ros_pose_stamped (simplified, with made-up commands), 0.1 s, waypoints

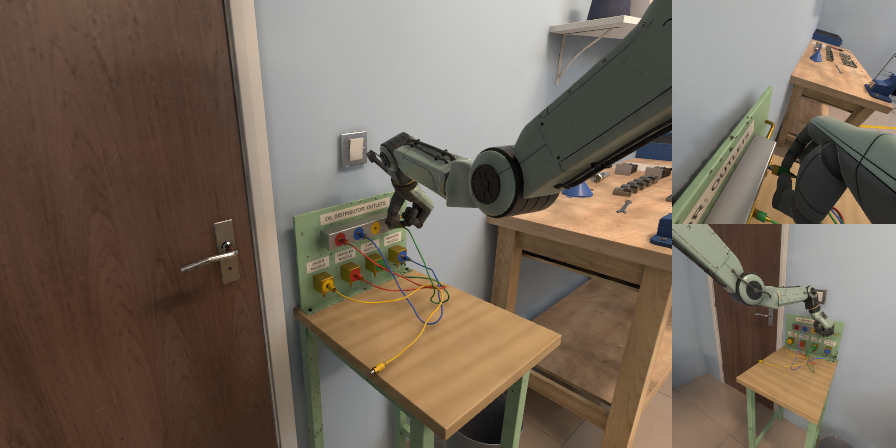R 760 339 177, 12 34 -93, 69 -71 -17, 0, tips 21 42 128, 24 68 131, 8 54 76, -13 52 67. Base. Camera -248 295 546, 92 20 -33, 20 -98 -4
pose: {position: {x: 0.7605, y: 0.3391, z: 0.1767}, orientation: {x: -0.915, y: -0.357, z: -0.121, w: 0.141}}
gripper: {position: 0.0000}
thumb: {thumb_x: 0.0211, thumb_y: 0.0422, thumb_z: 0.1281}
index: {index_x: 0.0244, index_y: 0.0678, index_z: 0.1307}
middle: {middle_x: 0.0084, middle_y: 0.0538, middle_z: 0.0755}
ring: {ring_x: -0.0134, ring_y: 0.0521, ring_z: 0.0674}
base: {forward: 0.0000, left: 0.0000, turn_left: 0.000}

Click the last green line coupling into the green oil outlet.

pose: {position: {x: 0.7629, y: 0.3426, z: 0.1776}, orientation: {x: -0.915, y: -0.358, z: -0.123, w: 0.141}}
gripper: {position: 0.0006}
thumb: {thumb_x: 0.0242, thumb_y: 0.0576, thumb_z: 0.1207}
index: {index_x: 0.0274, index_y: 0.0529, index_z: 0.1217}
middle: {middle_x: 0.0084, middle_y: 0.0537, middle_z: 0.0758}
ring: {ring_x: -0.0134, ring_y: 0.0505, ring_z: 0.0677}
base: {forward: 0.0002, left: 0.0000, turn_left: 0.001}
